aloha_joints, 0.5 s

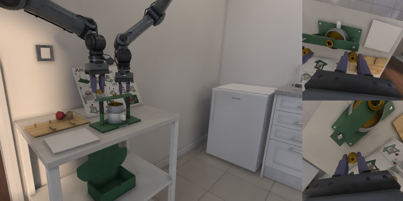R joints 61 22 -118 94 -52 -29 -171, 314 -107 127, 1 0 -100, 52 85 0, 29. L joints 50 24 -99 104 -73 -41 166, 271 75 181, 0 0 -100, 1 100 0, 29. Torso joints 748. Base. Camera -475 495 334, 68 -70 -24, -72 -70 1
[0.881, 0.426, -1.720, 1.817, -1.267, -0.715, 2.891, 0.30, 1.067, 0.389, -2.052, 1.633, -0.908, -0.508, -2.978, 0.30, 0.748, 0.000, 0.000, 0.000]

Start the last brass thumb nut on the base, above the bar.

[0.882, 0.426, -1.719, 1.818, -1.269, -0.714, 2.893, 0.00, 1.297, 0.286, -2.246, 1.861, -0.895, -0.461, -3.006, 0.01, 0.747, 0.000, 0.000, 0.000]
